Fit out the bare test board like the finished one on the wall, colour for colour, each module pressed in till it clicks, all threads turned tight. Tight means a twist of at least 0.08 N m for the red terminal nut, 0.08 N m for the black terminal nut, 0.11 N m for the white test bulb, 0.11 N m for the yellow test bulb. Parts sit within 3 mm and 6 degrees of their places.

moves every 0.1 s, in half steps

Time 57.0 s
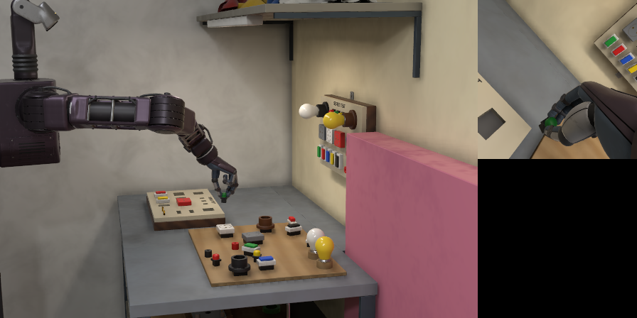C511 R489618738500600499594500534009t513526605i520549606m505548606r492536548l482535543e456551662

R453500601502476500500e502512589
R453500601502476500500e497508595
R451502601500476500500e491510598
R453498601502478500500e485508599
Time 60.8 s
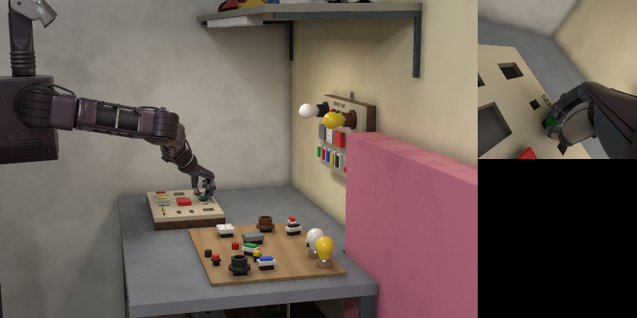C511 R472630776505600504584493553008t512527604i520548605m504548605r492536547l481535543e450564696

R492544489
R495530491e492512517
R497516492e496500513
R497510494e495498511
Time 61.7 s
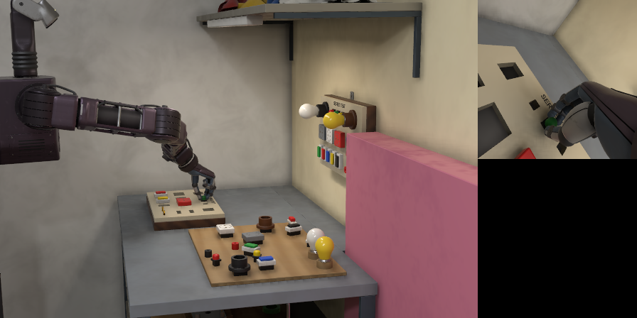C511 R472630776503600502584496553009t512527604i520549605m504547605r492536547l481535543e450562696

R497498494t500499500i500501500m500501500
R497492492t500496500i500503500m500503500
R499470490500502500500t500494500i500504500m500505500
R503452479500504500500t500485500i500517499m500519499r500498502l501498502
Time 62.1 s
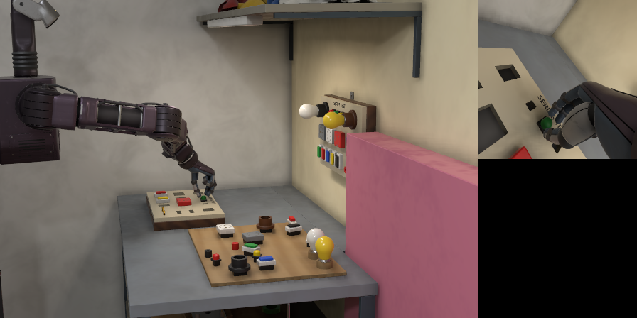C511 R472626775503600502585496552018t512522604i521553605m504552605r492536547l481535543e451561695

R513460448500506500500t500489500i499516500m500516500r500498505l501498503
R523478416500508502500i499511500r500500504l500499504e520480437
R530492395500508502500m501503500r500500503e519484419
R532498391500508502500l500500502e513490419
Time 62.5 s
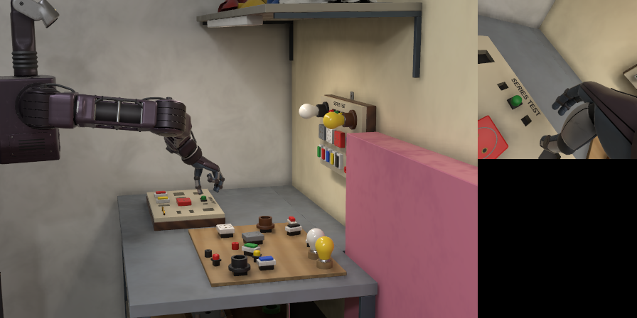C511 R477621758503600502588497548042t512512604i520567605m505566605r492535552l482533547e455555681

R532502391500508500500r500500502e507496420
R532502391498508500500l500500501e503492417
R531502389498508502500r500500502l500500501e497496420
R532500391500508502500l500500501e493492422
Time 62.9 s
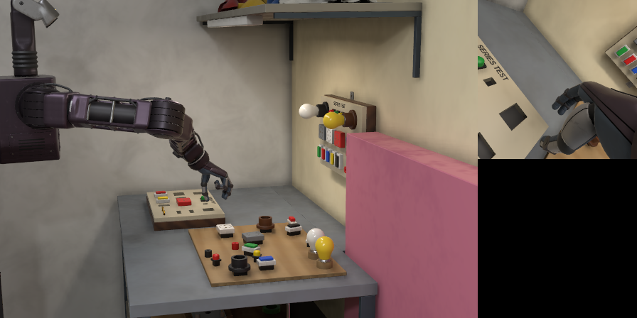C511 R484621736502600502590498543042t512512604i520567605m505566605r492535554l482533548e456554662

R532502391500508500500l501500501
R530504391498508500500r500499501l501500502
R532500393498508500500
R532502391500510502500l500500501e477490434
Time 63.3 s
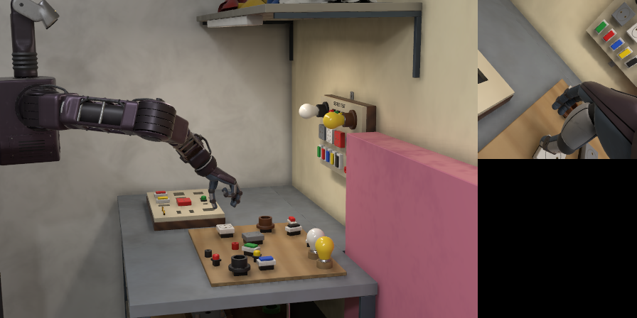C511 R491621714502600501593498537042t512512604i520567605m505566605r492534555l482533550e452553643

R532502391500510502500
R532502391500508500500
R532502391500508500500
R532502391498508500500
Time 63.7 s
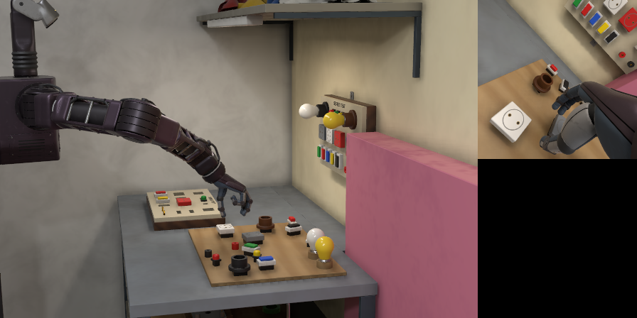C511 R497622692501600501595498531042t512512604i520567605m505566605r492534555l482533550e444551629

R532502391498508502500
R532502391500508502500e475488465
R532500391500510500500
R532502391500510500500
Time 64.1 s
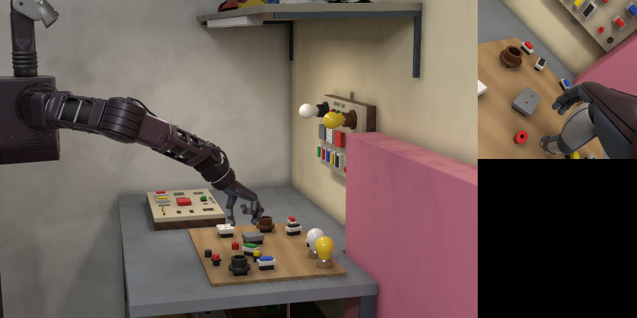C511 R504622669501600501597499525042t512512604i520567605m505566605r492534555l482533550e437549619

R530506395500508500500
R531510399500508500500
R525516416498508500500
R518522439498506500500
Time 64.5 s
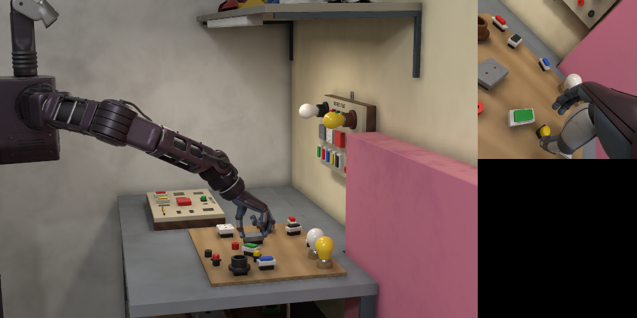C511 R510624651500600501598500520042t512512604i520567605m505566605r492534555l482533550e433550615

R508516469
R502506486
hold
hold
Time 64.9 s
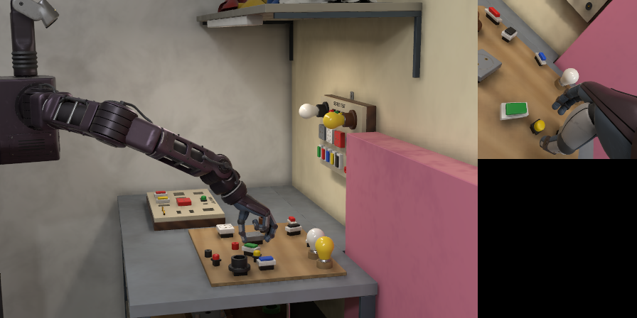C511 R511625648500600500598500519042t512512604i520567605m505566605r492534555l482533550e433551615

R498502498
hold
R498510500t500505500i500495500m500495500
R500522502
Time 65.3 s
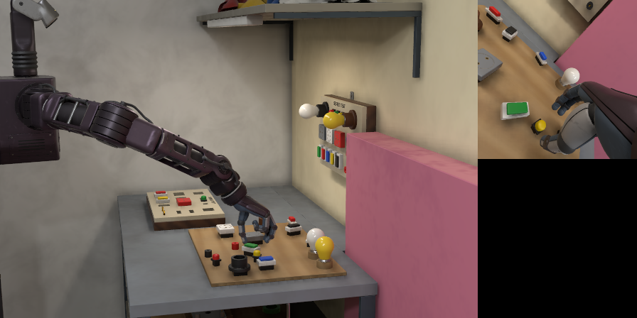C511 R511626648500600500598500519037t512514604i520564605m505564605r492534555l482533550e434551615

R503534504t500505500i500495500m500495500
R503536504t500504500i500495500m500495500
R500532500t500504500i500495500m500495500
R498524498t500504500i500495500m500495500e517502520
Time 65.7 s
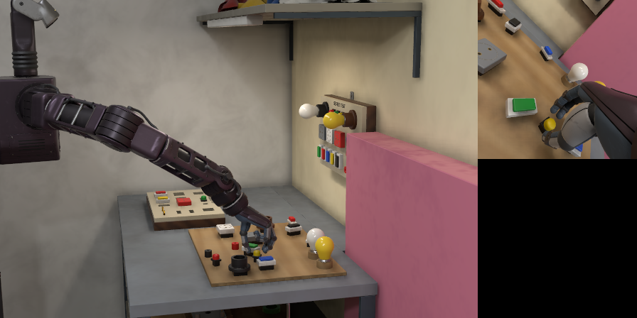C511 R511633649500600500598500519026t512519605i520558605m505558605r492534555l482533550e436554618

R498514498t500504500i500495500m500495500e517500518
Rt500504500i500495500m500495500e512504513
Rt500505500i500495500m500495500
Rt500505500i500495500m500495500
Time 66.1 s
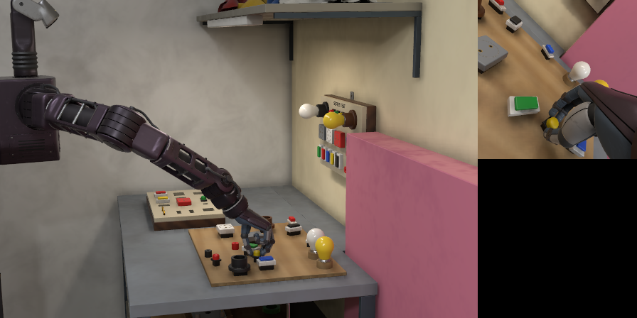C511 R511634649500600500598500519015t512524605i520552605m505551605r492534555l482533550e437554619

Rt500505500i500495500m500495500
Rt500503500i500494500m500497500
Rt500502499i500497499m500499499
R497498496t501507498m500497498l500500499
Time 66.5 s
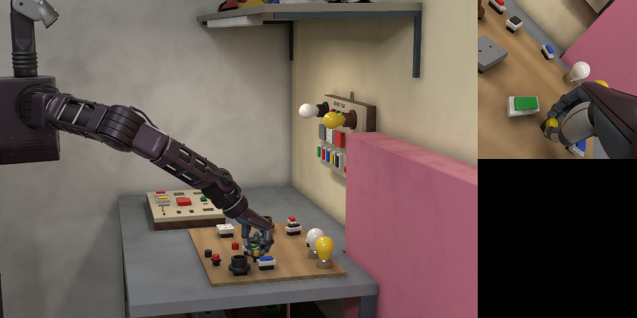C511 R511634649500600500598500519012t512525605i520548606m506550606r492534555l482533550e437554619

R497494496t501512496i499497498m499495497r500500498l500500498
R498478498t501509498m499495498
R496456501r500500497l501500498
R492440515500496500500t500507498m500494498l501500498
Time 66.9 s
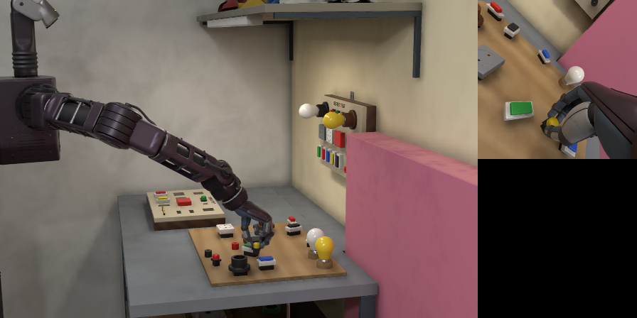C511 R511627649500600500598500519010t513527604i520549605m505550606r492534553l482533548e435552617

R485432540500494500500r500500498
R477444568500492500500r500500498l500500498
R471472587500490502500
R467492597500488502500t500509498m500493497r500500498l500500498e533492534
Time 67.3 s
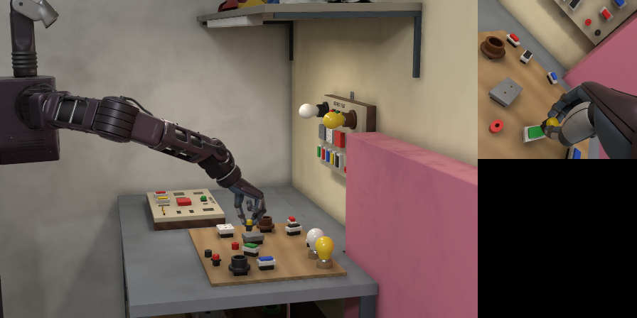C511 R507618665500600500597500526010t513527604i520549605m505550606r492533550l482533546e435549616

R465500602500490500500t500510498i499496499e538490541
R465500602500490500500t500511497r499501498l500501498
R465502600500490500500
R465502600502490500500t500510497m500492496
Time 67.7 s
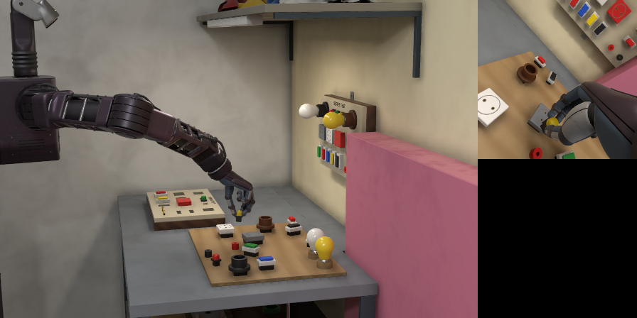C511 R500618686500600499595500533010t513527605i520549605m505551606r491534548l482534544e441548623

R465502600502490500500r500501499l500501499
R465500602502488502500
R465500602500488502500e540498575
R463502602500490500500e540498585
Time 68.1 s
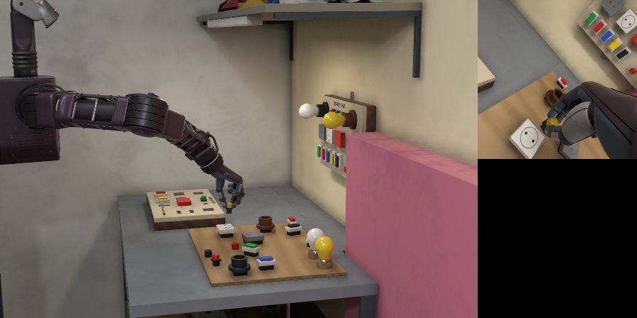C511 R493618708499600500592501540010t513527605i520549605m505550606r492535547l482535543e448549635

R463500602500490500500
R465500600502490500500
R465500600502490500500
R465502600500490500500e522504600
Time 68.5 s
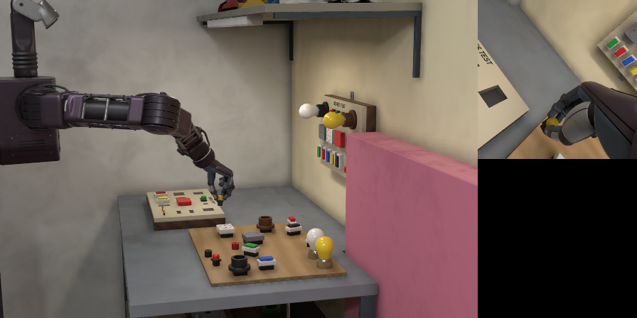C511 R486618729499600500589500546010t513527605i520549605m505550606r492535547l482535543e454550651

R465500602500488500500
R465500602500490500500
R465500600502490500500
R465500598502490500500
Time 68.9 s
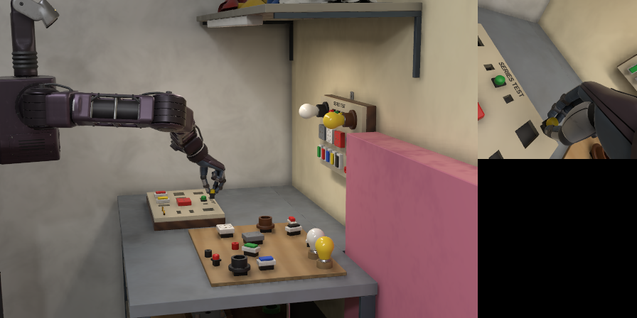C511 R479618751499600500585501553010t513527605i520549605m505550606r492535547l482535543e456551670

R466500593502490500500e491508600
R470508579500492500500
R480520557500494498500
R488522530502496500500
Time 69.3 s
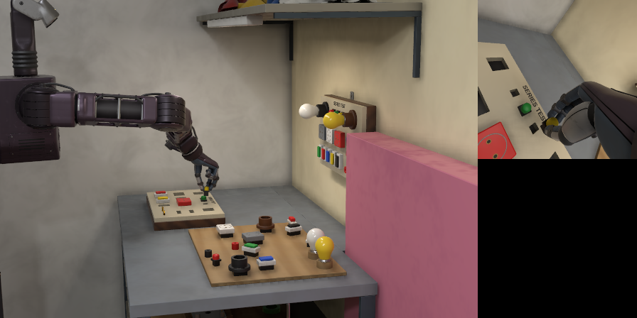C511 R474621767500600499582501557010t513527605i520549605m505550606r492535547l482535543e454553686

R495512509502498500500
hold
hold
hold
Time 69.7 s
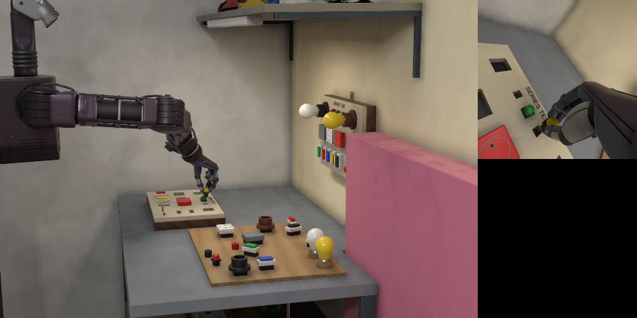C511 R474621767500600500582500558010t513527605i520549605m505550606r492535547l482535543e454554687

R495512495505498493500
R493522493511496490500
R493524493509496493500
R495520495
